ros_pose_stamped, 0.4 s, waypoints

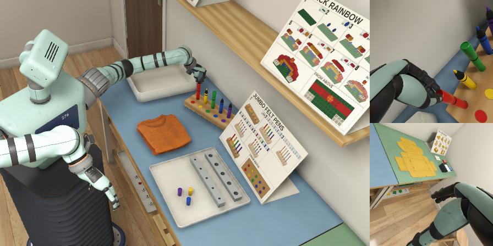R 478 -147 1186, 0 0 -100, 100 0 0, 81, tips 13 -10 103, 18 89 104, 3 90 105. L 200 787 938, 1 1 -100, -48 -88 -1, 4, tips 12 -31 104, 17 -47 105, 4 -48 105. Base. Camera 1005 -553 2064, -41 62 -67, 81 58 5
right_pose: {position: {x: 0.4775, y: -0.1475, z: 1.1865}, orientation: {x: -0.707, y: -0.707, z: -0.002, w: 0.001}}
right_gripper: {position: 0.0806}
right_thumb: {thumb_x: 0.0126, thumb_y: -0.0103, thumb_z: 0.1033}
right_index: {index_x: 0.0178, index_y: 0.0890, index_z: 0.1043}
right_middle: {middle_x: 0.0034, middle_y: 0.0896, middle_z: 0.1053}
left_pose: {position: {x: 0.2000, y: 0.7868, z: 0.9380}, orientation: {x: -0.969, y: 0.247, z: -0.002, w: 0.004}}
left_gripper: {position: 0.0043}
left_thumb: {thumb_x: 0.0117, thumb_y: -0.0307, thumb_z: 0.1045}
left_index: {index_x: 0.0172, index_y: -0.0473, index_z: 0.1054}
left_middle: {middle_x: 0.0036, middle_y: -0.0479, middle_z: 0.1051}
base: {forward: 0.0000, left: 0.0000, turn_left: 0.000}

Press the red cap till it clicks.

right_pose: {position: {x: 0.4782, y: -0.1429, z: 1.1872}, orientation: {x: -0.707, y: -0.707, z: -0.001, w: 0.000}}
left_pose: {position: {x: 0.1993, y: 0.7900, z: 0.9406}, orientation: {x: -0.969, y: 0.246, z: -0.001, w: 0.000}}
left_gripper: {position: 0.0323}
left_thumb: {thumb_x: 0.0139, thumb_y: -0.0141, thumb_z: 0.1043}
left_index: {index_x: 0.0171, index_y: -0.0614, index_z: 0.1053}
left_middle: {middle_x: 0.0036, middle_y: -0.0578, middle_z: 0.1051}
